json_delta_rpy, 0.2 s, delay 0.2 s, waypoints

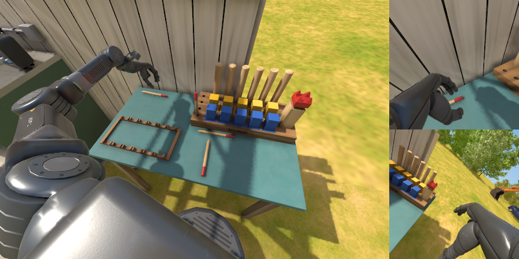R 417 -331 333, 17 5 -98, 95 25 18, 96, tips 15 -12 123, 23 106 124, 6 106 125, -10 40 67, -21 39 60. L 533 564 144, 9 -35 -93, -97 -23 -1, 39, tips 15 -20 124, 23 -74 126, 6 -74 125, -10 -40 66, -21 -39 60. Base. Head 31 50. Camera 89 40 601, 50 33 -80, 51 -86 -3

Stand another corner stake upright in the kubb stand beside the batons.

{"right": {"position": {"x": 1.2, "y": -0.6, "z": -0.7}, "rotation": {"roll": 0.1, "pitch": 0.0, "yaw": 0.0}, "thumb": {"thumb_x": -0.2, "thumb_y": 0.3, "thumb_z": 0.1}, "index": {"index_x": -0.6, "index_y": 0.1, "index_z": 0.0}, "middle": {"middle_x": -0.7, "middle_y": 0.0, "middle_z": 0.0}, "ring": {"ring_x": -0.4, "ring_y": 0.3, "ring_z": 0.1}, "little": {"little_x": 0.2, "little_y": 0.1, "little_z": 0.0}}, "left": {"position": {"x": 33.9, "y": 36.6, "z": -59.3}, "rotation": {"roll": 16.6, "pitch": 4.5, "yaw": -0.3}, "thumb": {"thumb_x": -0.1, "thumb_y": -0.2, "thumb_z": 0.0}, "index": {"index_x": 0.9, "index_y": -0.2, "index_z": 0.0}, "middle": {"middle_x": 0.0, "middle_y": -0.1, "middle_z": 0.0}, "ring": {"ring_x": -0.1, "ring_y": 0.2, "ring_z": -0.2}, "little": {"little_x": 0.5, "little_y": -0.2, "little_z": -0.5}}, "base": {"forward": -0.1, "left": -0.1, "turn_left": 0.0}}
